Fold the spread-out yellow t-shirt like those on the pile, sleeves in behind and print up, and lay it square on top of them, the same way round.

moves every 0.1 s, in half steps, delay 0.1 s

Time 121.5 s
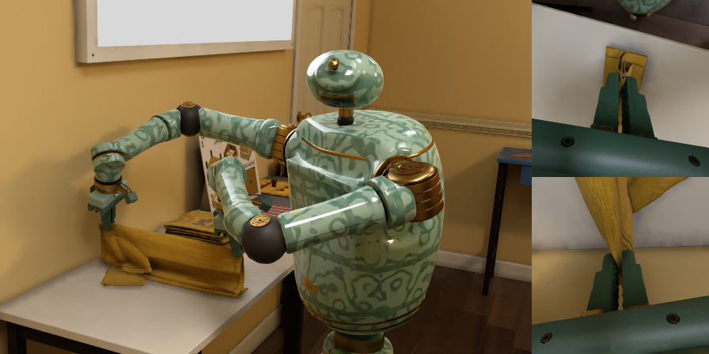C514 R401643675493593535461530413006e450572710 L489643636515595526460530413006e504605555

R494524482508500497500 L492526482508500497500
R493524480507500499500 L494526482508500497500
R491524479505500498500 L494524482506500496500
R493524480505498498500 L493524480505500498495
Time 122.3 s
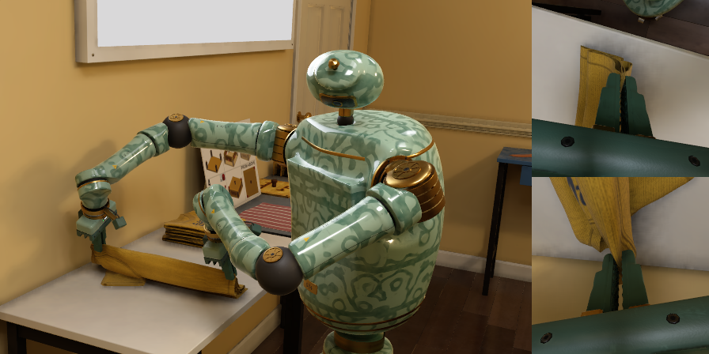C514 R397655667497590544462540416006e444578693 L485654628520591536462541417004e512618548

R491522479503500499500 L491520479503500497500
R491520479503500499500 L491520479503500499500
R491518479503500499500 L491520479503500499500e516522492
R492518477503500499500 L493520480503500499500
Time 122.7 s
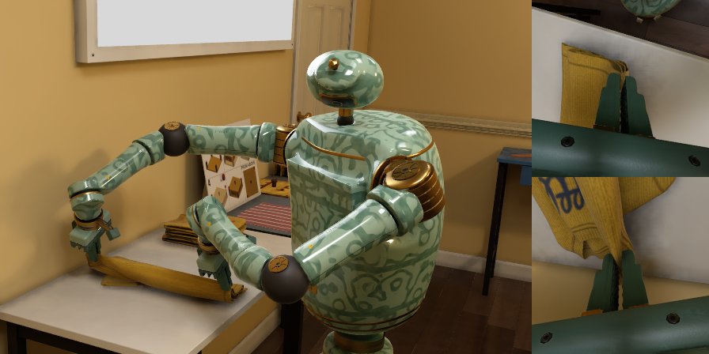C514 R395660662498589546463542417006e443582685 L483659623521590537462543418004e514621545

R491518479503500499500 L493518480
R493518480 L491516479503500499500
R493516480502500501500 L491516479
R493514480 L492516482
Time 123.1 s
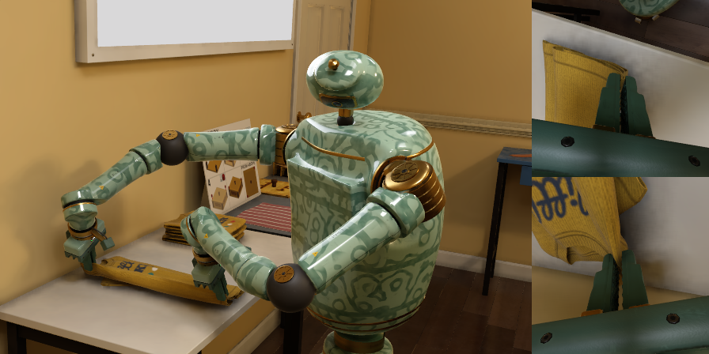C514 R393664657499588548463544418006e443586676 L481663618522589539463545419004e517624544

R492512482 L492512482
R492510482 L492508482
R494508482 L492508482
R495504481 L492506484
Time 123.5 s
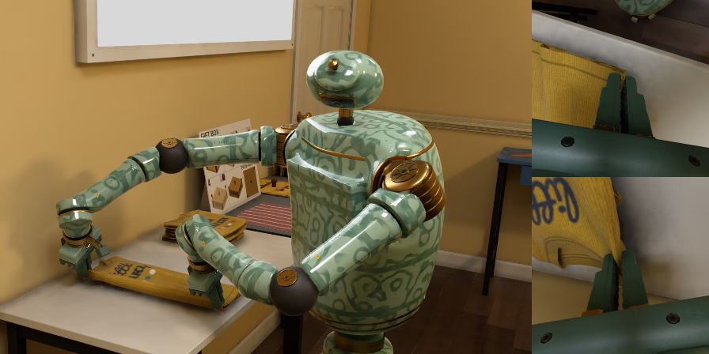C514 R391667653499588548463544418006e443590669 L479666614522589539463545419004e519625542

R496504483 L493504486
R496502488 L495502487
R497500492
hold
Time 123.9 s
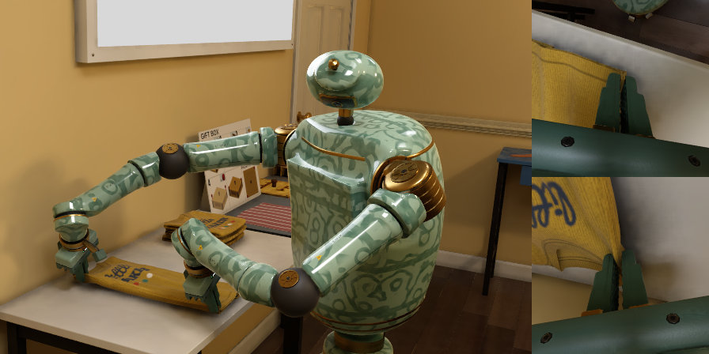C514 R390667650499588548463544418006e444592664 L477667611522589539463545419004e519625541

L500500500
hold
R502500501501500498500
hold
R501498498 L501498498
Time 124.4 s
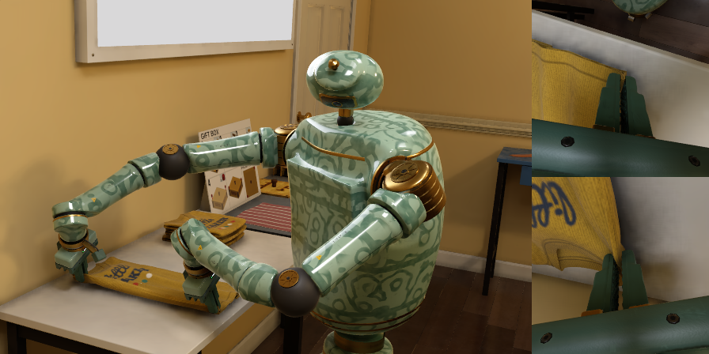C514 R390668650499588548463545418006e445593663 L477667611522589539463545419004e519625541

R498498495 L500498496
R497498492 L499500493
R498500495500500500508 L499500493500500500510
R501498498 L501498498
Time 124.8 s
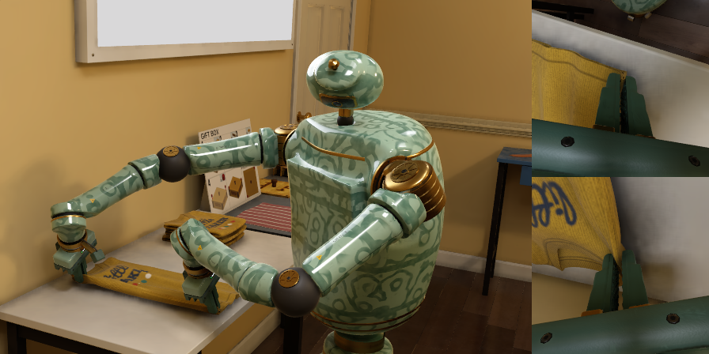C514 R390667649500588548463545418006e445594660 L477667610522589539463545419004e519625540

R503496503500500500516 L502496505500500500508
R503494508 L503494508
R504496506500500500518
R501494503499500502500 L502496501
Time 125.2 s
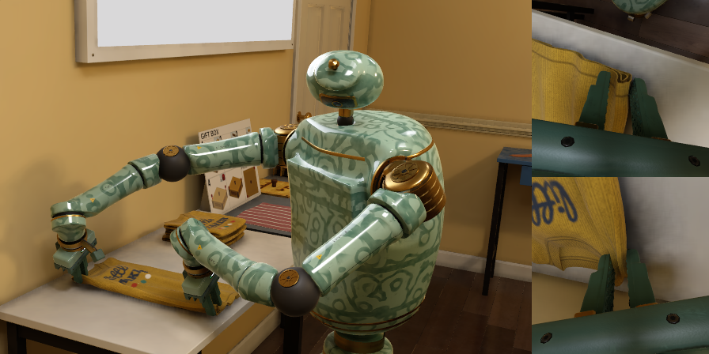C514 R390667649500588548463545418022e445593661 L477667610522589539463545419022e519625541

R499492497497500503500 L501494498497500501500
R499490493492500503500 L499490493492500503500
R496486490487500505500 L496486490487500505504
R495480487484500508500 L493482486484500508500
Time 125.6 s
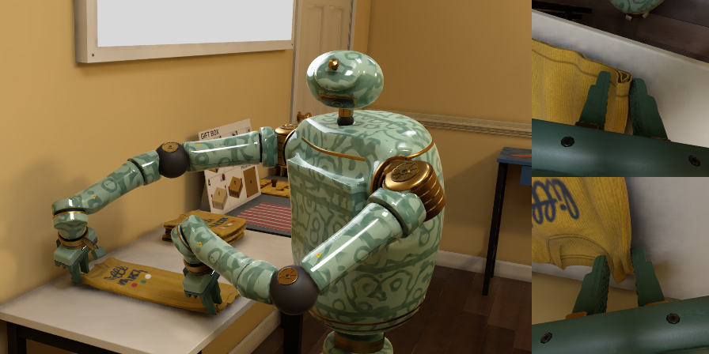C514 R390666649499588547463543418024e444591664 L477666610521590538463543418022e518623540

R494478484481500509506 L494480484481500509504
R494474484479500509500 L495476485478500511500
R496474488479500509504 L496474490479500509500
R500474494482506506500 L497476492486502507500
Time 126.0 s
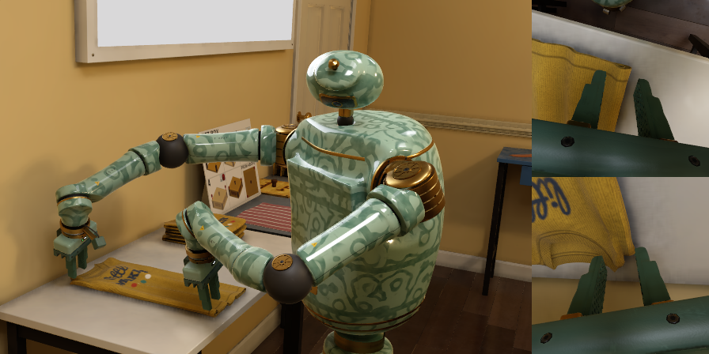C514 R388661645492594533460527412030e443586673 L475661607514596523460527413030e515617539

R503478497488516504500 L498482495494506504504
R506482496493524501500 L496486494499508502500
R510482498494526500504 L496486494501510503500
R513480499493526501500 L498486495501510503500
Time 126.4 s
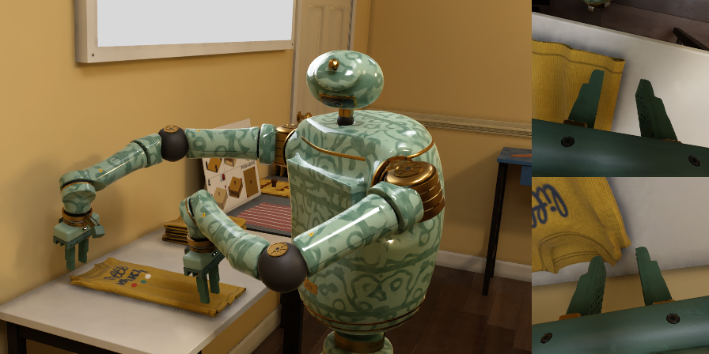C514 R388657644492597525450517415032e443584679 L474657605511598517456520413034e513612539

R514478502493528501500 L497486497499512502504
R518480503491530501500 L495486496499512502500e499498502
R520482504491532501505 L495486496501512503503
R524482505491534501500 L495486496500512504500
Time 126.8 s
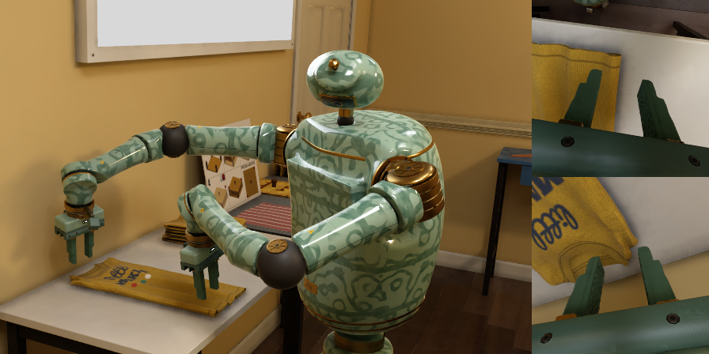C514 R391653644496598520433512427036e443582683 L473654604511598516448519417038e512611539

R528480505490532502500 L494486493498512504500
R531482509490532502500 L493486495499512502500
R534486512489534500505 L493488497501512503505
R538488513489534500500 L491490496500514504500
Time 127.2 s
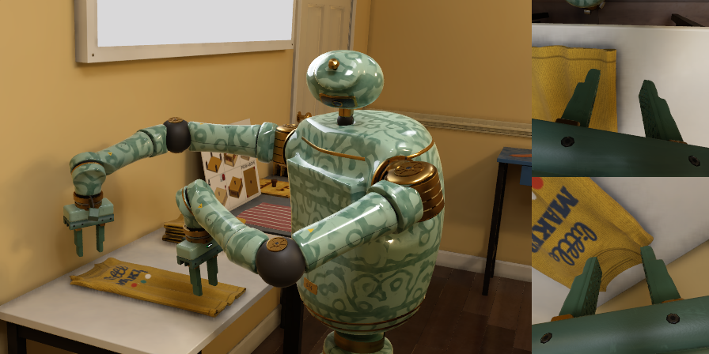C514 R397649645498599514416506446041e444580692 L472651603510598515440518422041e511609539

R542488513489534500500 L492490494500514504500
R543490516491534501500 L491488496499512502500
R547490517491534501505 L491490496499512502505
R549492518491534501500 L490492498500512504500
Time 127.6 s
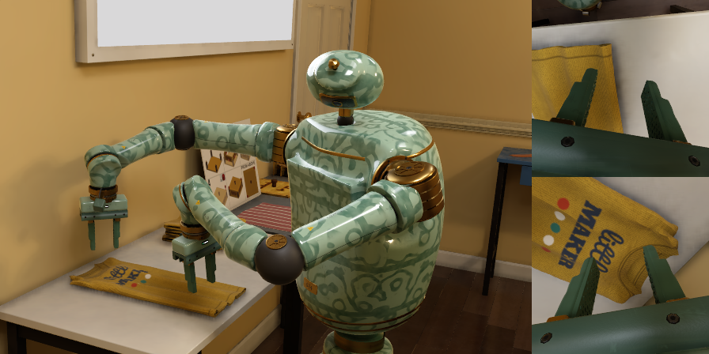C514 R406646648500600506405502469046e447581703 L470649602509599514432517429046e511608539

R551494519491534501500 L490492498500512504500
R552496521489532500500 L488492497498512504500
R554498522489530500504 L488494497498512504504
R554498522491530501500 L490496498501510503500
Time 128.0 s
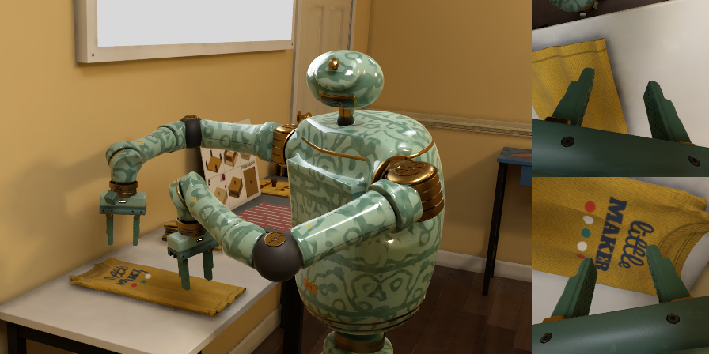C514 R417645652499600499400499495051e452582715 L467647601508599513425515435051e510607540

R554498522494528500500 L490496498501510503500
R554500522494526500500 L490496498501510503500
R550502521492524499503 L490496498499510502503
R548502520494522500500 L492498499499508502500
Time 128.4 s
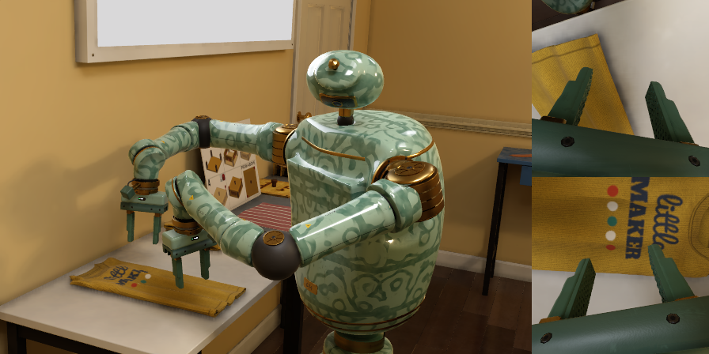C514 R429645657497600493401499516055e459583726 L465647601507599514420513442055e509607541

R546502519494522500500 L491498501499508502500
R541502517494518500500 L494498500501508503500
R534502516496516500500 L494498500501506503500
R531502513497514501500 L494498500499504502500
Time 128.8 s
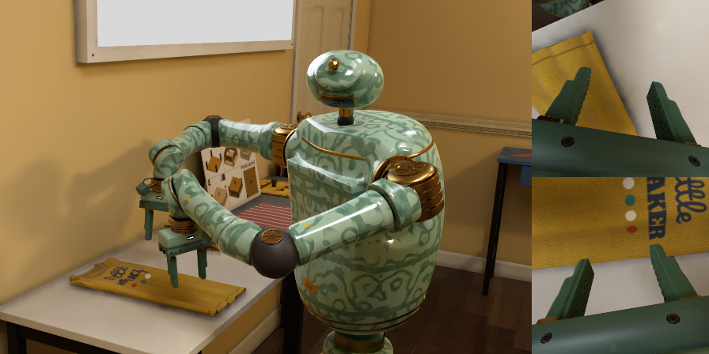C514 R439646661496599489405500532058e467584734 L463646601506599513416512447058e509607542

R526502511497510501503 L496498500499504502503
R518500508498506499500
R513500505498504499500 L498500499
hold
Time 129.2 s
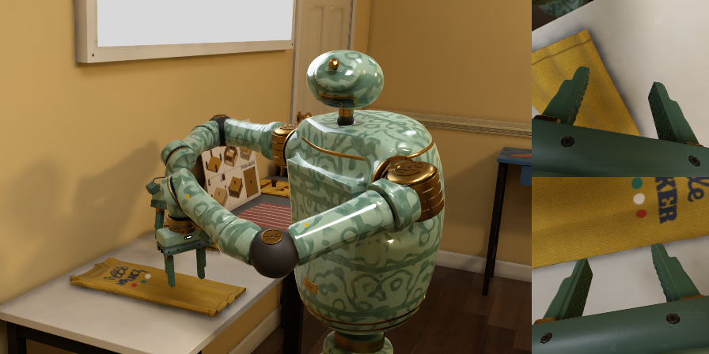C514 R445646663494599487408500540061e471584738 L462646601506599513414511450061e509607543

hold
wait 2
R501498498 L503500499 B500500499
R500498496 L502500496 B500500498
R500500494 L502500494e503508497 B500500497
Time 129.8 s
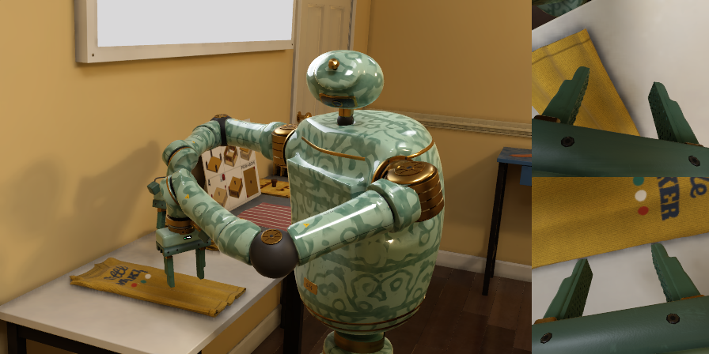C514 R445646663494599487409500541061e472584738 L461646601505599513414511450061e509607543

R499500491500498500500 L503498493500498500500 B500500496
R499498491 L504498491 B500499494
R498498488500498500500 L505498489500498500500 B500499493
R498500488500496500500 L506500490500498500500 B500499493
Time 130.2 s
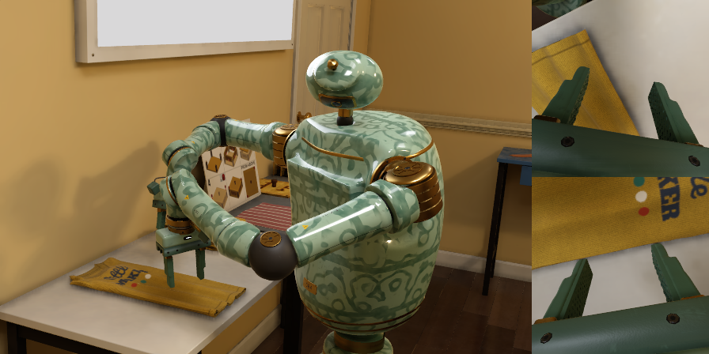C514 R445646663494599487409500541061e471584738 L461646600506599513414511450061e508608543

R498500484 L505500487500496500500 B500500493
R499498482500496500500 L506498485500496500500 B500500491
R499498482500496500500 L507498483500496500500 B500499490
R497500481500496500500 L507500483500496500500 B500499489
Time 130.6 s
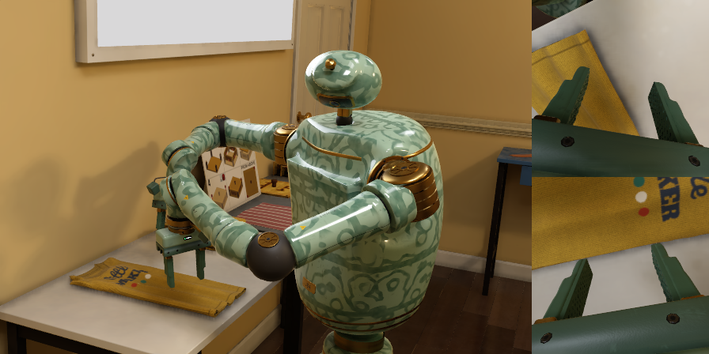C514 R445646663494599487409500541061e471585738 L461646600505599513414511450061e507608541

R496500479500496500500 L507500483500496500500 B500499488
R497498475500494500500 L508498480500494500500 B499499488
R497498475500494500500 L507498477500494500500 B499499487
R498498473500494500500 L509498478500494500500 B500499486
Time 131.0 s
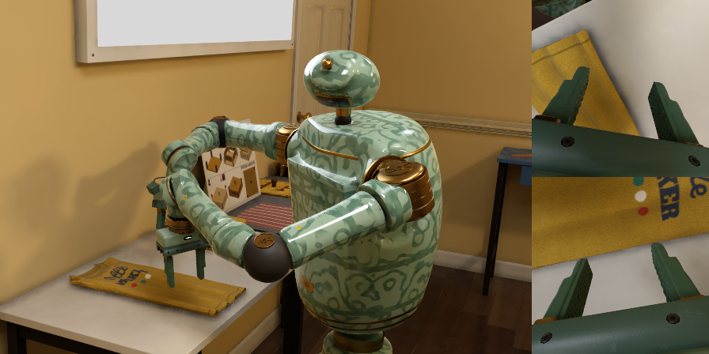C514 R445646663494599487409500541061e470585738 L461646600505599513414511450061e505608540

R496500472499494502500 L510500476500494500500 B500499485
R495500470499494502500 L509500473500494500500 B500499484
R496498468500494500500 L511500472500494500500e515506478 B500498483
R496498468500494500500 L511498472500494500500e515506478 B500498483
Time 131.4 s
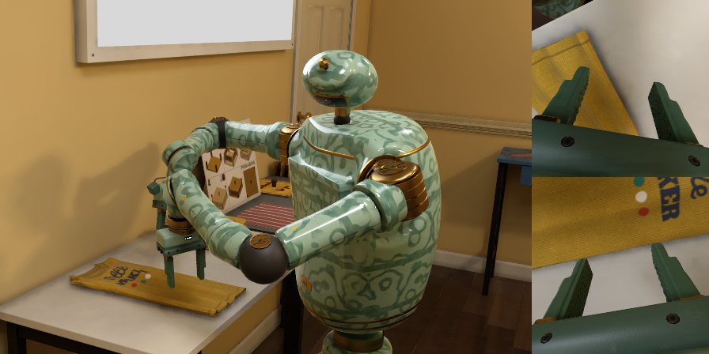C514 R445646663494599487409500541061e470586739 L461646600505599513414511450061e503608538

R496500468498492499500 L510500472500492500500 B500499482
R495500465498492499500 L510500470500492500500 B500499481
R496498462500492500500 L513500469500492500500 B499498481
R494498463500492500500 L513498469498492499500 B499498480
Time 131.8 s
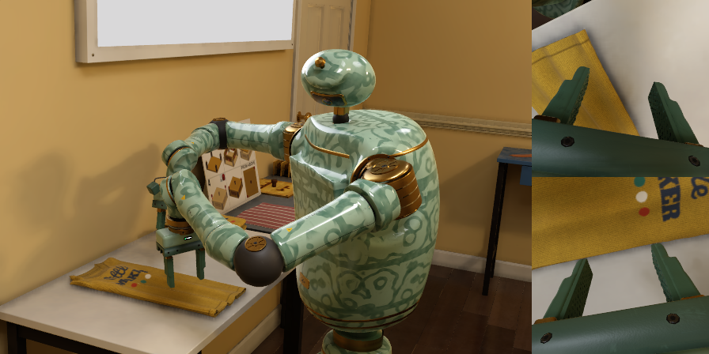C514 R445646663494599486409500541061e470586739 L461646600505599513414511450061e501609536

R496498464500492500500 L513498469498492499500 B500499479
R495498461499492502500 L512500466501492498500 B500499479
R493500458499492502500e473494465 L513500462501492498500 B500498479
R493498458500492500500e473494465 L515498465500492500500 B500498478
